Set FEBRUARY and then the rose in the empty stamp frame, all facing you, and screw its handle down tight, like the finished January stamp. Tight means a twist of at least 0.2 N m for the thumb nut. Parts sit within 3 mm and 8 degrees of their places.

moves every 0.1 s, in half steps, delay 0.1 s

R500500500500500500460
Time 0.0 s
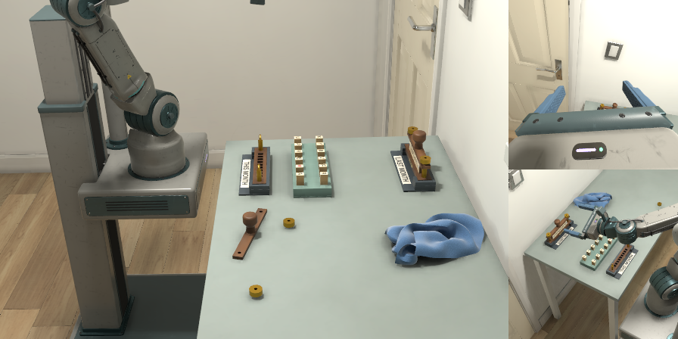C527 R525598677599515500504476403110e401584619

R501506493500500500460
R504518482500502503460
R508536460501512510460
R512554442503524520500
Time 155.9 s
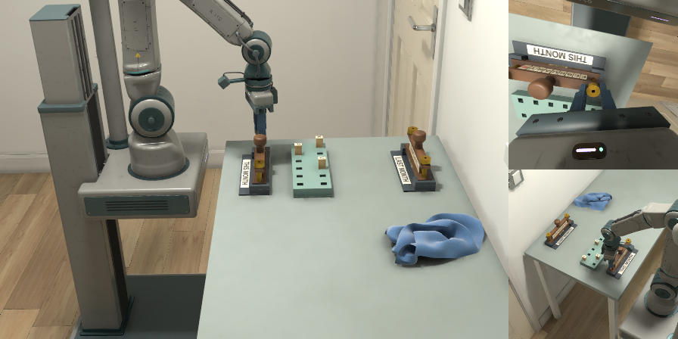C527 R496684652501600500489500599024e427571657

R500500500500628500500
R500500500500630500500
R501500499501630499500
R501500499500628500500
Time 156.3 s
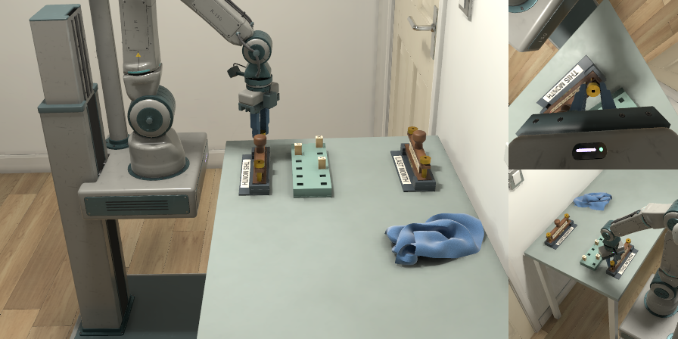C527 R496684652500600500571500571024e427571658

R501500499500628500500
R500500500499630499500
R500500500499630499500
R500500500500628500500
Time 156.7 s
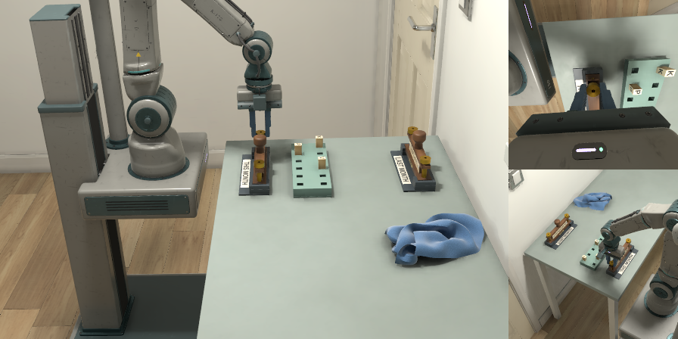C527 R496684652500600500599500489024e427571659

R500500500500628500500
R500500500500622500500
R500500500500580500500
hold
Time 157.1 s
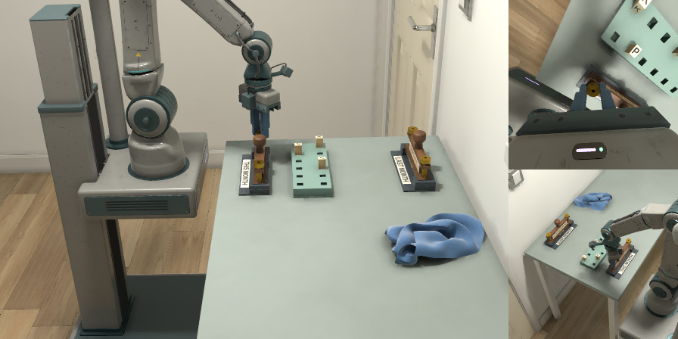C527 R496684652501600500554499416024e427571659

R500500500500506500500
hold
hold
hold
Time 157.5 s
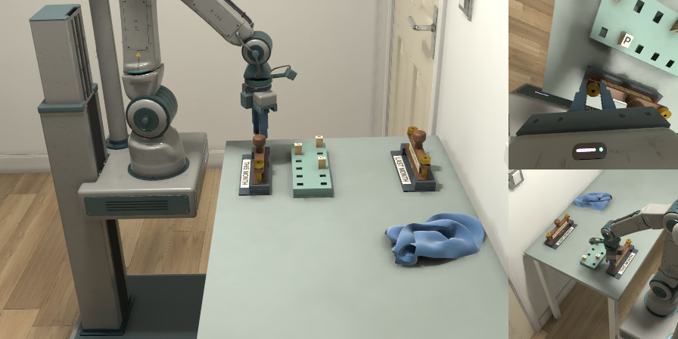C527 R496684652501600500541500409024e427571659

R500500500500450500510
R500500500500400500500
R500500500500372500500
R500500500500372500500
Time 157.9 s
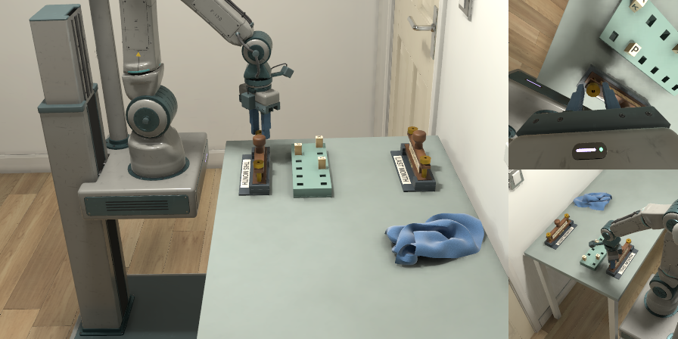C527 R496684652501600500568499427034e427571659

R500500500500372500500
R500500500500372500500
R500500500500370500500
R500500500501370501500
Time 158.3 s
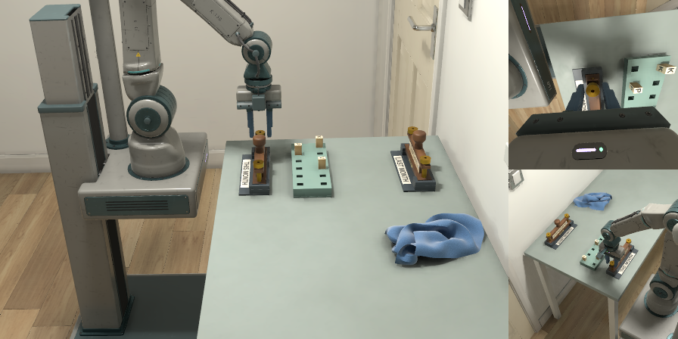C527 R496684652501600500600499508034e427571659

R500500500501370501500
R501500499500372500500
R500500500500372500500
R500500500500372500500
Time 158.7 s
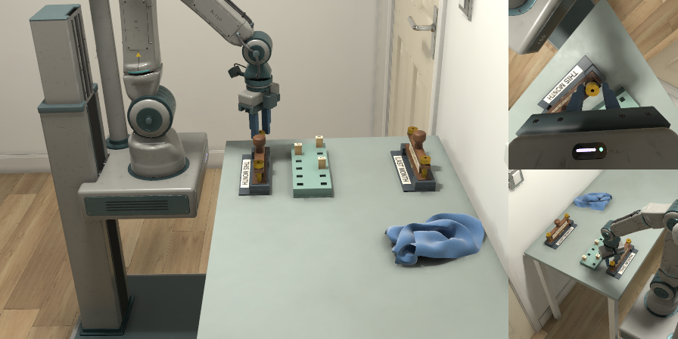C527 R496684652501600500556499583034e427571658

R500500500500370500500
R500498500500370500500
R500498500500372500500
R500500500500372500500
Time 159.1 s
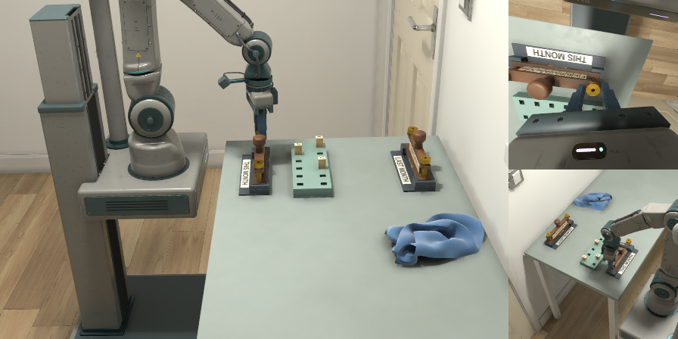C527 R496684652501600500470500595034e427571658

R500500500500372500500
R500500500500370500500
R500500500500370500500
R500500500500372500500
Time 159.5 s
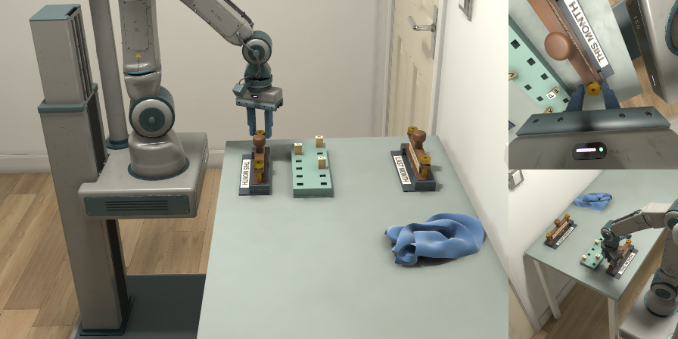C527 R496684652501600500407501536034e427571657

R500500500500372500500
R500500500500372500500
R500500500500370500500
R500498500500378500500
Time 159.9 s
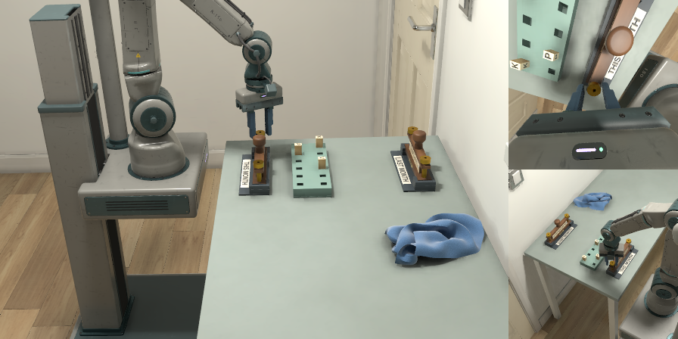C527 R496684652501600500414500449034e427571657

R500498500500420500500
hold
hold
hold
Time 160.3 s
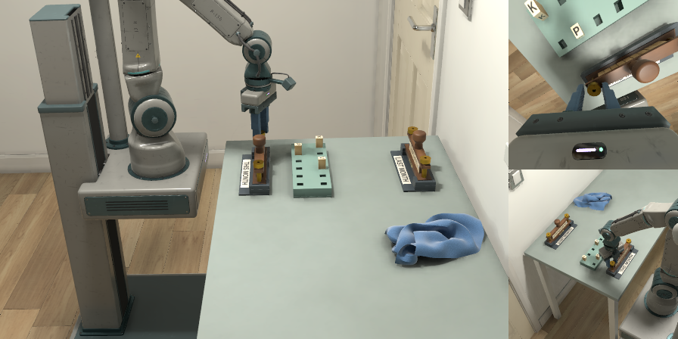C527 R496684652501600500456500410034e426571656

R499500499500550500466
R500500500500600500500
R500500500500626500500
R501500501500628500500
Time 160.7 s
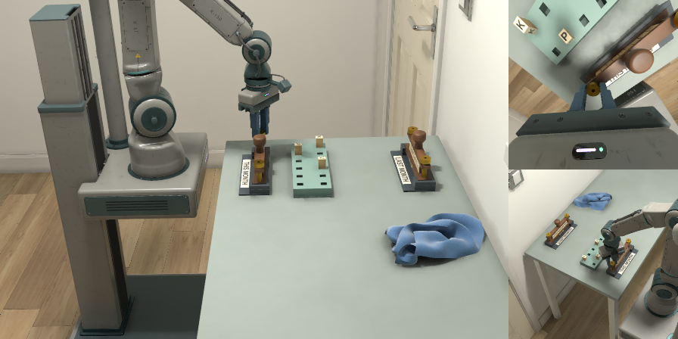C527 R496684652501600500429500429025e426571656

R501500501500630500500
R501500501501630499500
R501500501501630499500
R501500501500628500500
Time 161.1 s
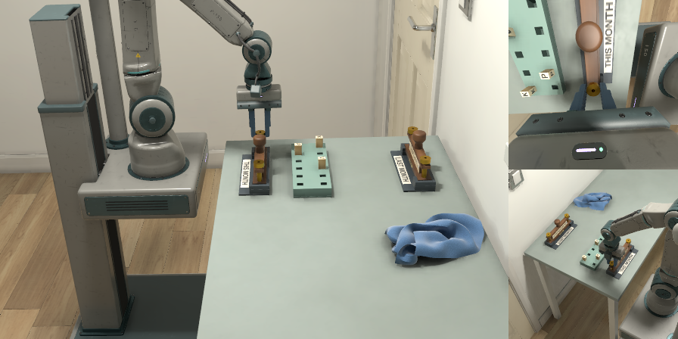C527 R496684652500600500401500511025e427571657

R503500500500628500500
R503502500500630500500
R503502500499630499500
R503502500500628500500
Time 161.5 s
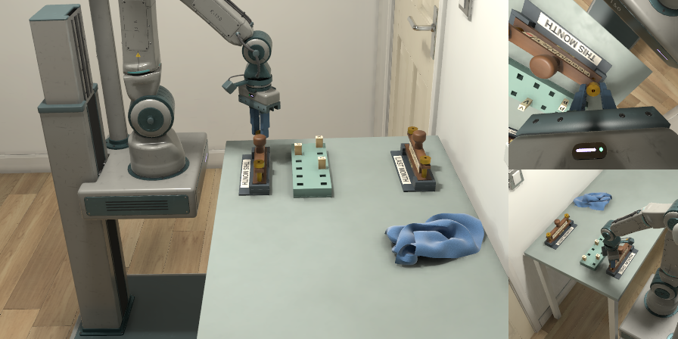C527 R496684652500600500447500585025e427571658

R503502500500628500500
R503502500499624499500
R501502499500596497500
R501502499500566497500
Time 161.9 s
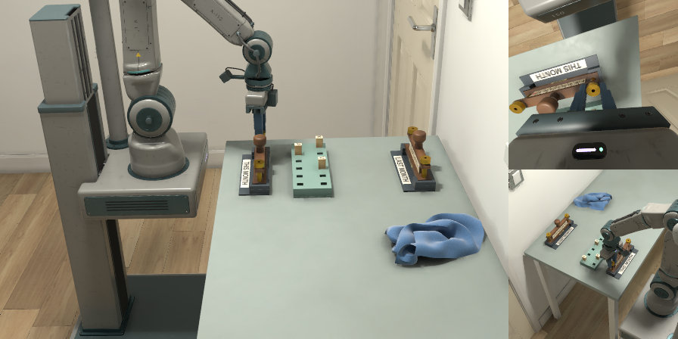C527 R496684652500600500532500595025e427571658

R501502499501546499500
R503502500500542500500
R503502500500542500500
R501502499500548500500
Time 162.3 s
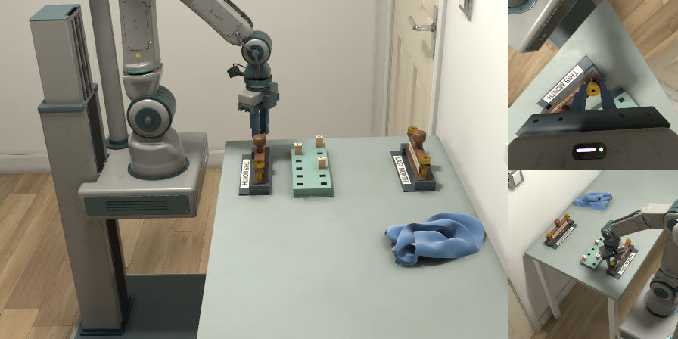C527 R496684652501600500566500575025e427571658

R501502499500576500500
R501502499500606500500
R501502499500624500500
R501502499499624499500
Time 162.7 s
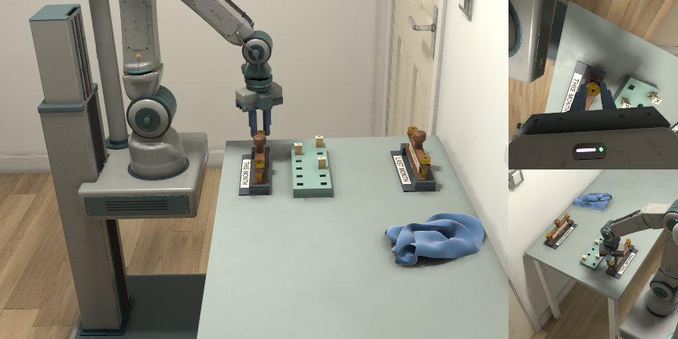C527 R496684652500600500594500533025e427571659

R501502499499596499500
R501502499501566499500
R501502499501548499500
R501502499500544500500
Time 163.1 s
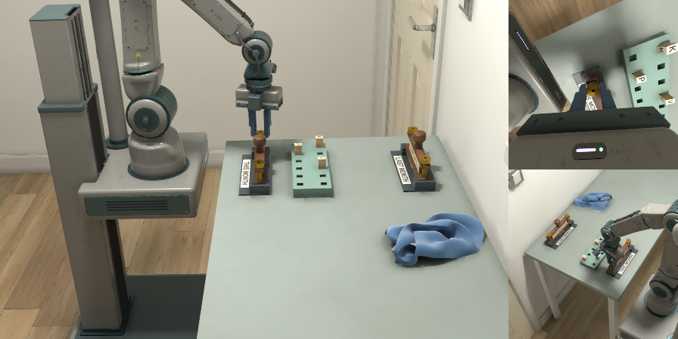C527 R496684652500600500594500466025e427571659

R501502499500542500500
R501502499500546500500
R500502500499574499500
R500502500499598501500
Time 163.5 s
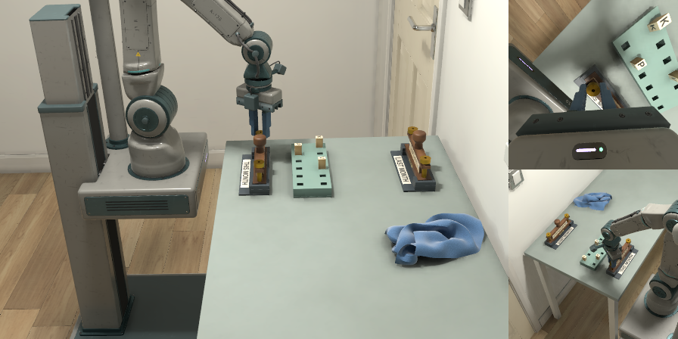C527 R496684652501600501579500438025e427571659

R500502500500576500500
hold
R500502500500506500500
hold
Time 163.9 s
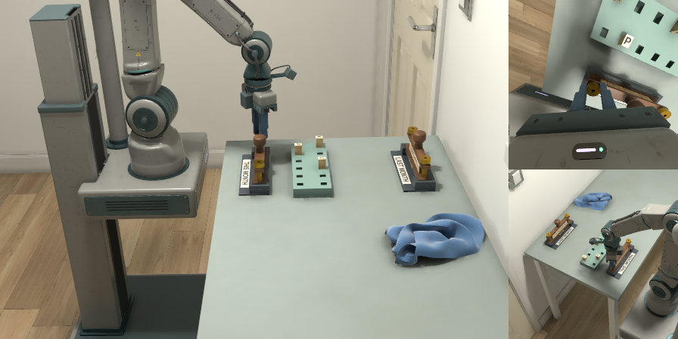C527 R496684652501600500542500409025e427571660

hold
hold
R500502500500450500510
R500502500500402500509
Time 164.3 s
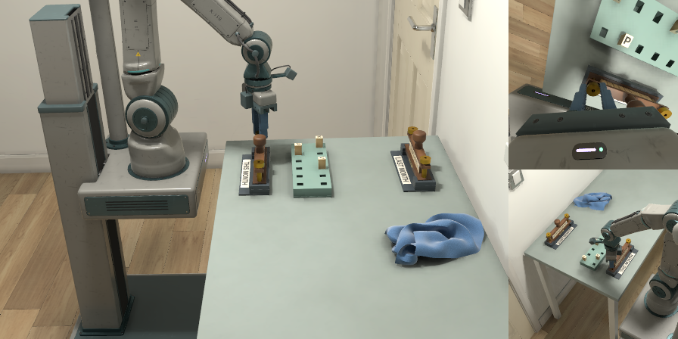C527 R496684652501600500541500409025e427571660

R500500500500376500500
R500500500500376500500
R500500500500374500500
R500500500500374500500
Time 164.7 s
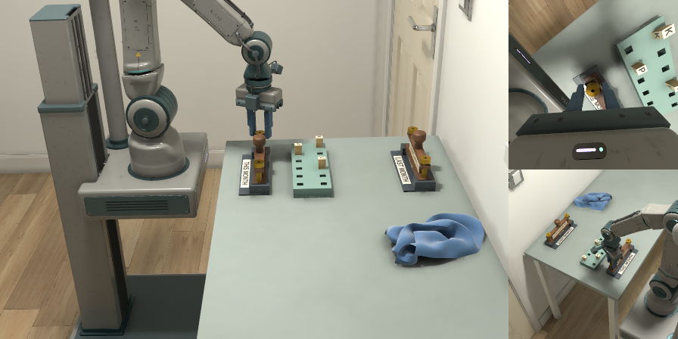C527 R496684652501600500592499462034e427571659

R500500500500374500500
R500500500500376500500
R500500500500376500500
R500500500500376500500
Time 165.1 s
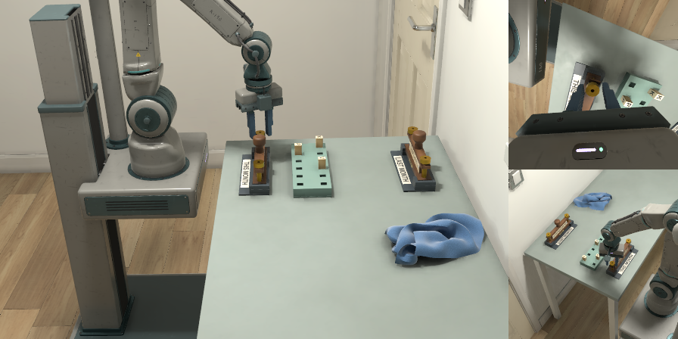C527 R496685652501600500589499546034e427571659

R499500499500374500500
R500500500500374500500
R500498500500374500500
R500500500500376500500
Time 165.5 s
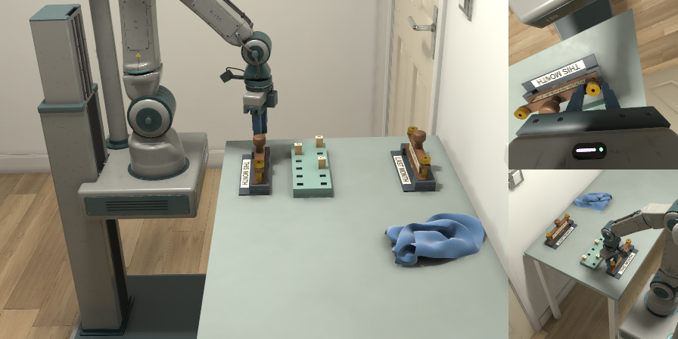C527 R496685652501600500521500598034e427571658

R501500499500376500500
R500500500500374500500
R500500500500374500500
R500500500500376500500
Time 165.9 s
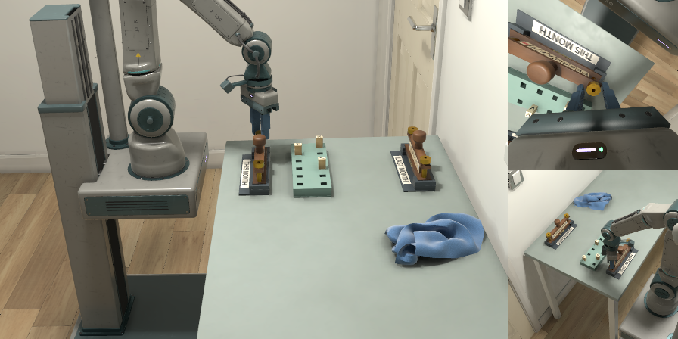C527 R496684652501600501439500579034e427571658

R501500499499376499500
R500500500499374499500
R499500499500374500500
R500500500500376500500
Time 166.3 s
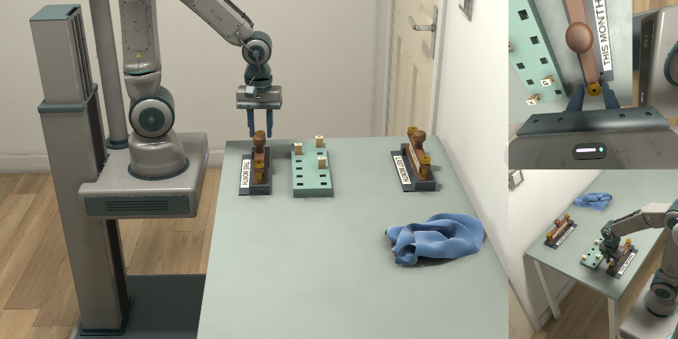C527 R496685652501600500400501504034e427571657

R500500500500376500500
R500500500500382500500
R500500500500422500500
hold
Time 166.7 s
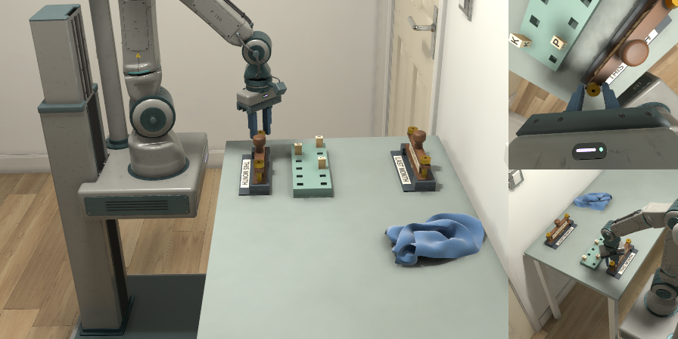C527 R496685652501600500431500427034e427571657

hold
hold
R501500499500500500466
hold
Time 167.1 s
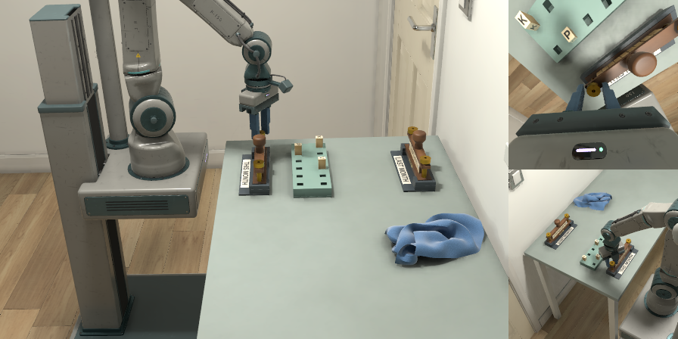C527 R496685652501600500442500418034e427571657

R500500500
hold
R500500500500508500500
R500500500500546500500
R500500500500590500500
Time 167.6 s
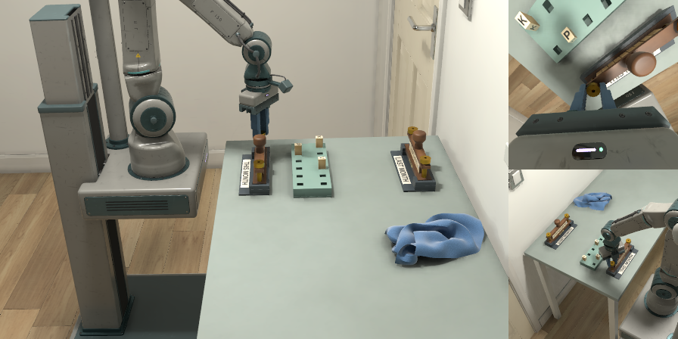C527 R496685652501600500441500419025e427571657

R500500500500614500500
R500500500500618500500
R500500500500620500500
R501500501500620500500
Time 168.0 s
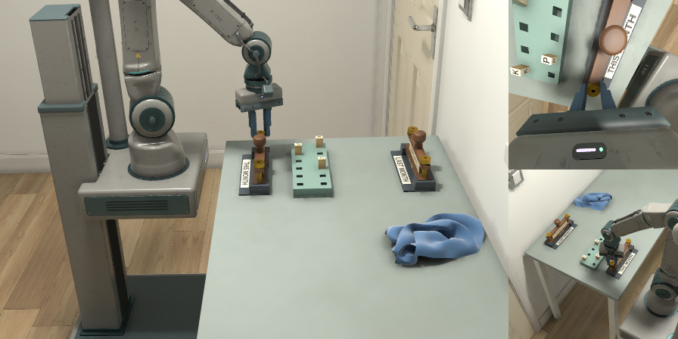C527 R496685652501600500403501476025e427571657

R501500501500620500500
R501500501501620499500
R501500501501620499500
R503500500501618499500
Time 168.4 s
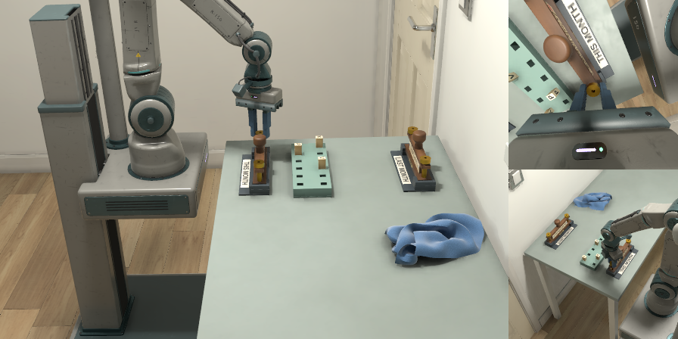C527 R496685652500600500417500556025e427571658

R503500500500618500500
R503500500500620500500
R501500499500620500500
R501500499500614500500
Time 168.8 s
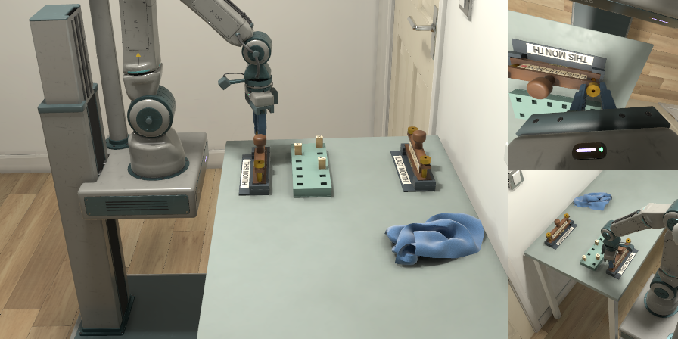C527 R496685652500600500486500599025e427571658

R500502500500588500500
R500502500500560500500
R500502500500544500500
R500500500500540500500
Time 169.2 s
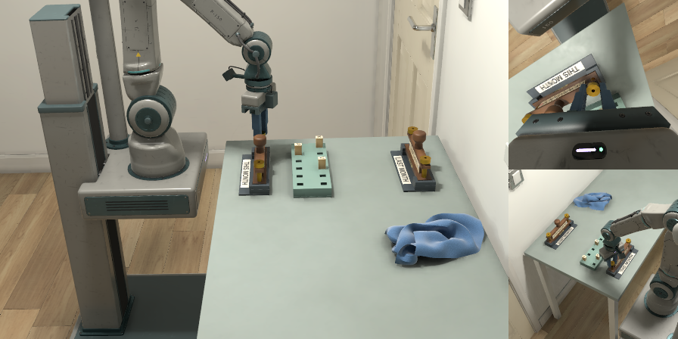C527 R496685652501600500547500588024e427571659

R500500500500540500500
R500500500500544500500
R500500500500570500500
R501500501500594500500
